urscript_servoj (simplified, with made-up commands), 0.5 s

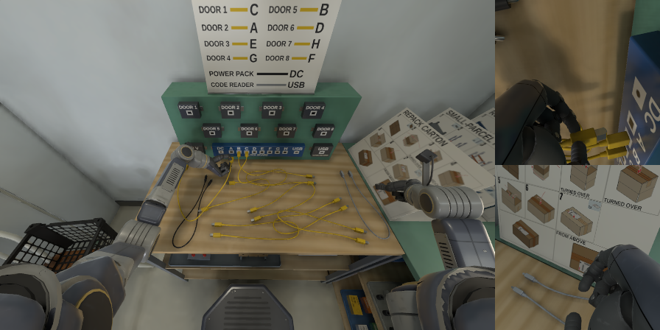R joints 102 50 -78 113 33 -73 90, 449 -469 172, 59 27 -76, 24 -96 -16, 14, tips 17 26 106, 17 68 107, 7 44 74, -10 41 66, -22 39 59. L joints 23 44 -38 56 69 -69 121, 649 73 81, 47 -88 -7, 12 -1 99, 3, tips 16 -34 107, 18 -57 109, 6 -46 62, -10 -43 55, -22 -42 50. Torso joints 607. Base. Head 0 48. Camera 112 -1 646, 67 0 -74, 1 -100 0
right: servoj([1.7790, 0.8642, -1.3621, 1.9667, 0.5749, -1.2697, 1.5782])
right: rq_move(217)
right: set_thumb([0.017, 0.026, 0.106])
right: set_index([0.017, 0.068, 0.107])
right: set_middle([0.007, 0.044, 0.074])
right: set_ring([-0.010, 0.041, 0.066])
right: set_little([-0.022, 0.039, 0.059])
left: servoj([0.3993, 0.7623, -0.6656, 0.9772, 1.2127, -1.1967, 2.1139])
left: rq_move(248)
left: set_thumb([0.016, -0.034, 0.107])
left: set_index([0.018, -0.057, 0.109])
left: set_middle([0.006, -0.046, 0.062])
left: set_ring([-0.010, -0.043, 0.055])
left: set_little([-0.022, -0.042, 0.050])
set_torso([0.607])
set_base([0.000, 0.000, 0.0000])
set_head([0.0063, 0.8343])

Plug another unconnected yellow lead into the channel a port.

right: rq_move(216)
right: set_thumb([0.017, 0.026, 0.107])
left: servoj([0.3949, 0.7628, -0.6645, 0.9680, 1.1938, -1.1571, 2.0899])
left: rq_move(254)
left: set_thumb([0.019, -0.046, 0.101])
left: set_index([0.020, -0.045, 0.102])
set_base([0.000, 0.000, -0.0001])
